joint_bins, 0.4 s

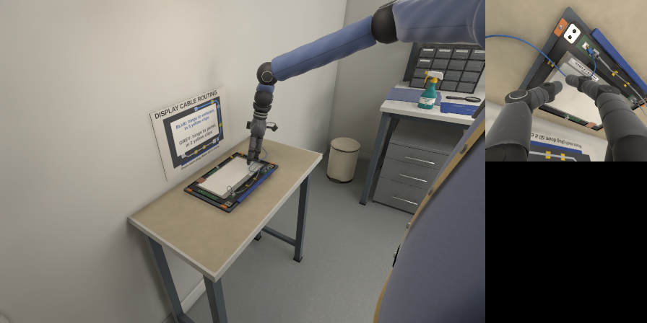R joints 85 50 -109 84 -57 6 -8, 844 -393 890, 9 20 -98, -67 73 9, 30, tips 0 -18 176, 15 8 177, -15 61 178. Torso joints 846. Base. Camera 164 330 1468, 61 -59 -52, -72 -70 -5

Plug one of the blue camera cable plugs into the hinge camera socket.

131 111 117 108 109 137 135 49 128 128 128 128 128 128 128 128 128 127 128 128 128
